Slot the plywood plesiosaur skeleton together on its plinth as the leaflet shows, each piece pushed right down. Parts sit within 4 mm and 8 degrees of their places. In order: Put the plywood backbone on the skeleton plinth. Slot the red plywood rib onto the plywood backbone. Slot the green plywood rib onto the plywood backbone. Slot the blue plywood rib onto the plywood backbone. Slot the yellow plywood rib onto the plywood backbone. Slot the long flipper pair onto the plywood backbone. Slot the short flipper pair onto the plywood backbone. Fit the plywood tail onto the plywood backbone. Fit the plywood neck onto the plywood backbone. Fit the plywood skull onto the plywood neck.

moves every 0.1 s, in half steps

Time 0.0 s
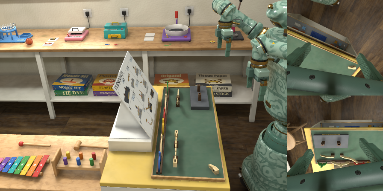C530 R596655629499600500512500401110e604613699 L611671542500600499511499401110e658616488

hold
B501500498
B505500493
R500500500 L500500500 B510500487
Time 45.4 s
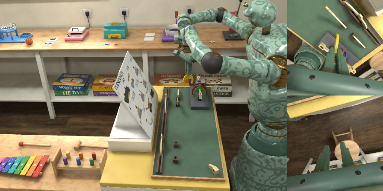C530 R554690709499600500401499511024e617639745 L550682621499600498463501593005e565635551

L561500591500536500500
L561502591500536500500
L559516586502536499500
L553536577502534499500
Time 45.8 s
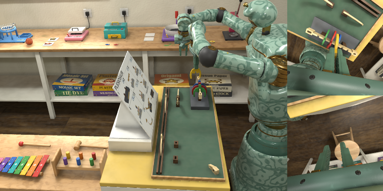C530 R554690709499600500401499511024e617639745 L563683640499600498488502599005e565636569

L537562556502532499500
L522580532503530501500
L509570511503520501500
L503548501500510500500
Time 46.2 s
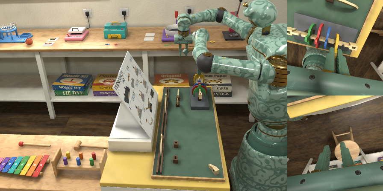C530 R554690709499600500401499511024e617639745 L568697649499600499509501600005e564648577

L500524500
hold
hold
L501498497
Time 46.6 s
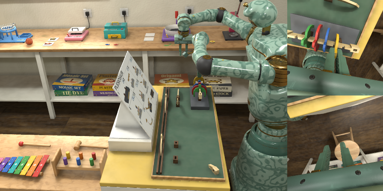C530 R554690709499600500401499511024e617639745 L568701649499600499511501599005e564650577

hold
L501502497
L500504496500498500500
L501508497
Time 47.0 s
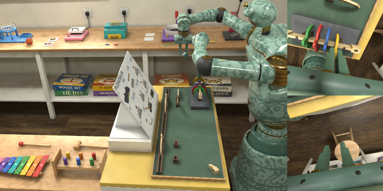C530 R554690709499600500401499511024e617639745 L568701648499600499510501600005e564651577

L502512499
L502516499
L502516499
L501516497
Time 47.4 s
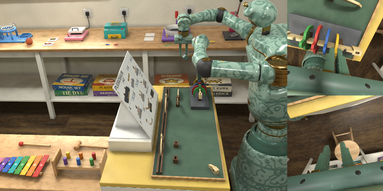C530 R554690709499600500401499511024e617639745 L568705648499600499510501600005e564653577

L502516499
L502516499
L500518500
L500510500
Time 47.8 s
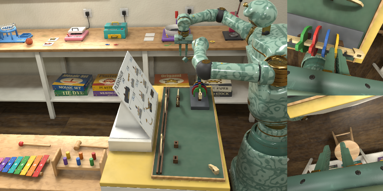C530 R554690709499600500401499511024e617639745 L568708648500600499510501600005e564655577

hold
hold
L502504499500500500510
hold
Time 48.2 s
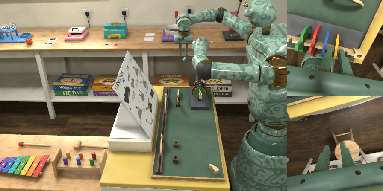C530 R554690709499600500401499511024e617639745 L569708648499600499510502600015e564656577

L500500500
L500482500
L502460499
L502448499
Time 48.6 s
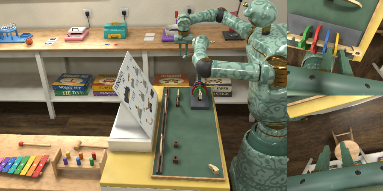C530 R554690709499600500401499511024e617639745 L568703648499600499510501600015e564653577

R501500497 L501448497500500500509
R495502485 L491458480500494500500
R487504464 L480472459500486500500
R476508439 L464488433500478500500
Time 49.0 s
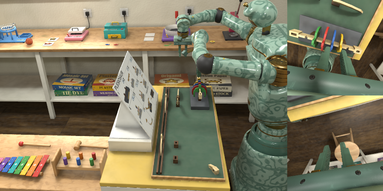C530 R552691704499600500401499511024e614639744 L565696642499600499503501600024e564646572

R466514417 L456500414500468500500
R463516405 L452508405500464500500e495506408
R464518402 L451510403497462499500e500508410
R462518403 L450510404497462499500
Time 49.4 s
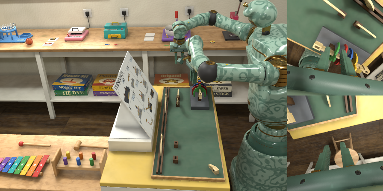C530 R544695685500600500401500511024e601640734 L555698622499600499477501597024e563647554

R463518405 L450510406498462501500
R462516403 L452510405500462500500
R462516403 L451510403500462500500
R462516403 L451510403498462501500
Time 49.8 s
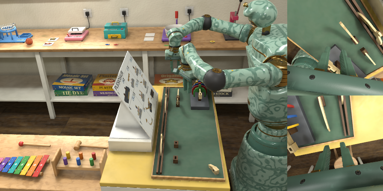C530 R536699665500600500401500511024e589642718 L545700602500600499451501587024e566648536

R463518405 L450510406498462501500
R463518405 L450508406500464500500
R462516403 L450510406500464500500
R462518403 L451510403498462501500
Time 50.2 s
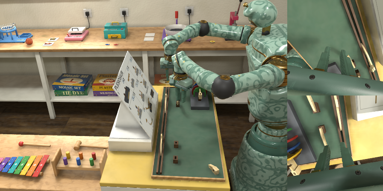C530 R528703644501600500401501511024e580645698 L534702582500600499429501570024e571650522

R463518405 L452510405498462501500
R467520414 L452508405498462501500
R471520428 L450508406501462502500
R479520452 L450510406501462502500
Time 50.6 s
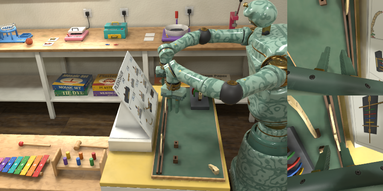C530 R521707627501600499401501511024e577649676 L524705561500600499412501548024e577651514

R490518476 L453510407498464501500
R496510495 L451508408498464501500
R500504500 L451508408499462503500
L455512412499466503500
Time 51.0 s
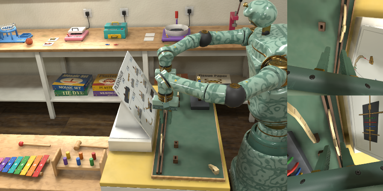C530 R521709626500600499401500511024e577651671 L514707541501600498402501522024e579653511

L463514425498472501500
L474516450498482501500
L485516476
L495512493
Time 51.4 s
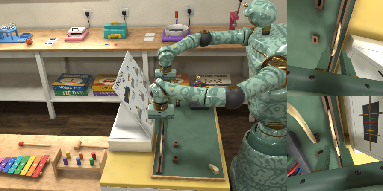C530 R521709626500600499401500511024e577651671 L509711532501600498401501512024e578655512

hold
hold
hold
R502506499
R502514499
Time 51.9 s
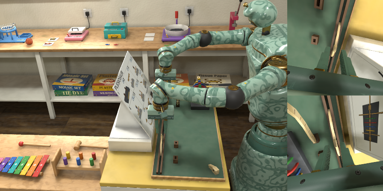C530 R521710626500600499401500511024e577651671 L509711532501600498401501512024e578656512

R500520500
R500522500
R503520501
R503516501
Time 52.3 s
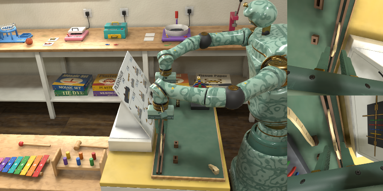C530 R521715625500600499401500511024e577654671 L509711532501600498401501512024e578656511

R501508502
R500504500
hold
R502498499500500500476
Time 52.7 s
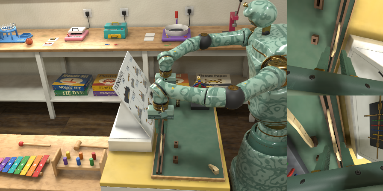C530 R520716626500600499401500511024e577655671 L509711532501600498401501512024e578656512

hold
hold
hold
R500488500
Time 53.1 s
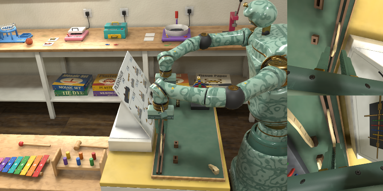C530 R521716625500600499401500511005e577655671 L509711532501600498401501512024e578656512

R501468502500502500500
R503448501500510500500
R503434501500522500500
R502428499500532500500
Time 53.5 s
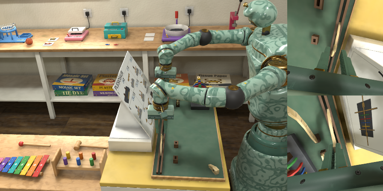C530 R521704626500600499402500522005e577649671 L509711532501600498401501512024e578656512

R502428499500536500500
R504430498500538500500
R508432499500538500500
R517434499500538500500
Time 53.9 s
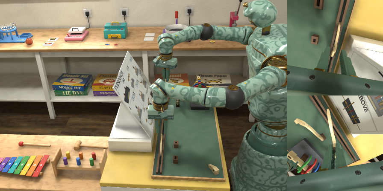C530 R522690625499600499412500548005e579641670 L509711532501600498401501512024e578656512

R530440500500538500500
R545450498500540500500e504472540
R557466497501538497500e504482544
R564480496501538497500e502492545
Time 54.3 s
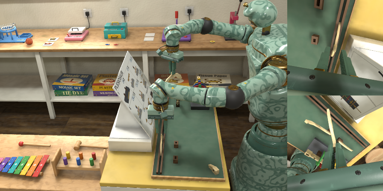C530 R531681625499600500429500570005e580635678 L509711532501600498401501512024e578656512

R567490495499538498500
R569498494499538498500
R572500495499538498500
R571500493499538498500
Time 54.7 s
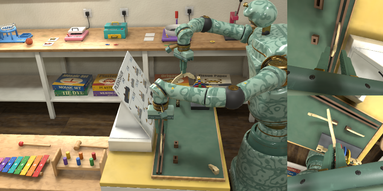C530 R546680624499600499452500588005e580635687 L509711532501600498401501512024e578656512

R569502494499538498500
R569506494501538497500
R567514495502538499500
R563526494500538500500
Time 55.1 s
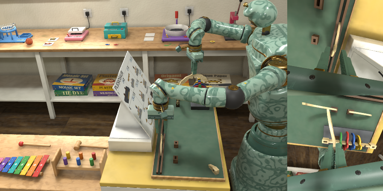C530 R560682623499600500478500598005e580637692 L509711532501600498401501512024e578656512

R555540496499538498500
R540552498499538498500
R523562499499536498500
R513560499500528500500
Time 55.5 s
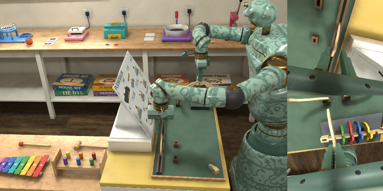C530 R567694623500600499505501600005e579647694 L509711532501600498401501512024e578656512

R506548499500516500500
R502528499500506500500
R502512499
hold
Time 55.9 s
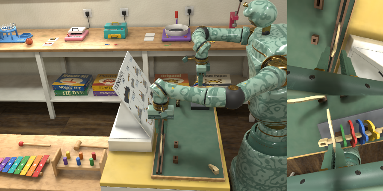C530 R567699622499600499510501600005e578652694 L509711532501600498401501512024e578656512

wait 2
R502502499
R502506499e499514498
R502510499e500516500
R500514500
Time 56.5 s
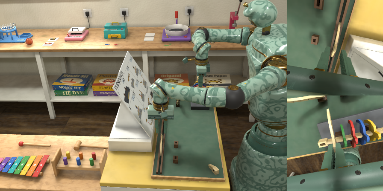C530 R567701622500600499510501600005e578654694 L509711532501600498401501512024e578655512

R502516499
R502514499
R501514502
R501516502
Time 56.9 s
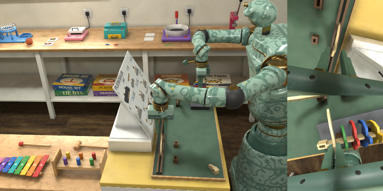C530 R567704622499600499510501600005e578656694 L509711532501600498401501512024e578655512

R503516501
R502514499
R500508500
hold
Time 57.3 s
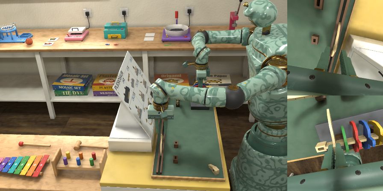C530 R567706622500600499510501600005e578657694 L509711532501600498401501512024e578655512

hold
R500504500500500500510 L498508501
R500500500 L499514503
R500482500 L499522503
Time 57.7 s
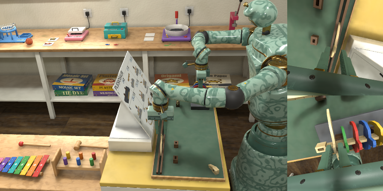C530 R567707622500600499510501600015e578658694 L509713532501600498401501512024e578656512

R503456501500502500509 L501522502
R503436507500510500500 L502520499
R501426517500520500500 L502516499
R499432538500528500500 L501510502
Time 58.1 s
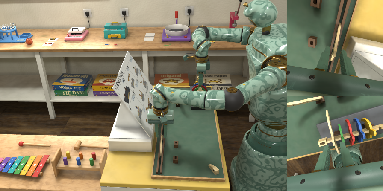C530 R567695624499600499517501599024e579650695 L509717532501600498401501512024e578658512

R499448559500534500500 L501502502500500500476
R500468574500536500500
R499484583500538500500
R498494586502538499500
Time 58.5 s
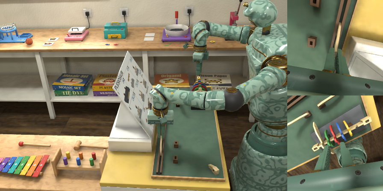C530 R567687638499600499542502591024e583647708 L509718532501600498401501512005e578659512

R498498586502536499500
R498500586502536499500
R500500585500536500500 L502496499
R500500585500536500500e542514562 L502480499
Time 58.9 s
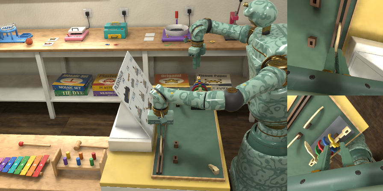C530 R566687656499600499564502576024e591648723 L509718532501600498401501512005e578659512

R498498586502536499500 L502458499501502502500
R498498586502538499500 L501428502500510500500
R500498585500538500500 L503406501500518500500
R500500585500536500500 L504394505500526500500
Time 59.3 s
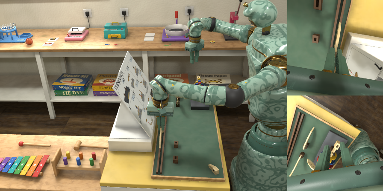C530 R566687674499600499583502556024e601650736 L509704532500600498402500519005e578653512

R498500586502536499500 L507394510500528500500
R498500586502536499500 L515406530499528498500e498450512
R498500586502536499500 L528426555499528498500
R500500585500536500500 L541454578499528498500
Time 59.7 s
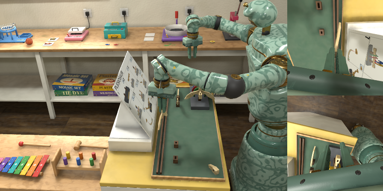C530 R565687693499600499595501532024e612651745 L512685539500600498408501538005e578644513

R500498585500536500500 L548478590500528500500
R498498586502536499500 L550494596502528499500
R497500584502536499500 L551500598501530497500
R498504581501536502500 L550502600501530497500
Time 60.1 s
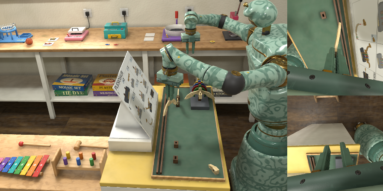C530 R564687711499600499600501506024e622651750 L522682558499600498418501557005e577641515

R499508577501532502500 L551500602502528499500
R501512556502522499500 L552500600502528499500
R501514532502512499500 L551500598502530499500
R500508515 L551502598502530499500
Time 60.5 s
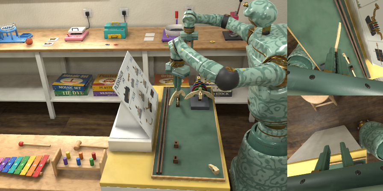C530 R564690723499600500599501489024e628653752 L532682579499600498432501573005e573640522

L552500600500528500500
L551500598500528500500
L551500598502530499500
L551500598502530499500
